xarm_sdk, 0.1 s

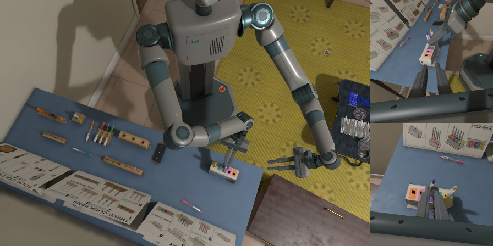R 608 -31 110, 57 -41 -71, -59 -81 0, 9. L 667 161 177, -21 -79 -58, -97 26 0, 20. Base. Camera 847 -242 1552, -33 4 -94, 23 97 -4
right.set_servo_cartesian([607.9, -31.1, 110.2, 179.9, -44.7, -36.0])
right.set_gripper_position(61)
left.set_servo_cartesian([666.6, 160.6, 177.1, -179.9, -54.8, -105.2])
left.set_gripper_position(133)
base.move(0.0, 0.0, 0.0)

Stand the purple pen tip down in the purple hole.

right.set_servo_cartesian([607.7, -31.1, 93.6, 180.0, -44.9, -36.0])
right.set_gripper_position(1)
left.set_servo_cartesian([666.7, 160.5, 177.2, -179.9, -54.8, -105.3])
base.move(0.1, -0.1, 0.0)
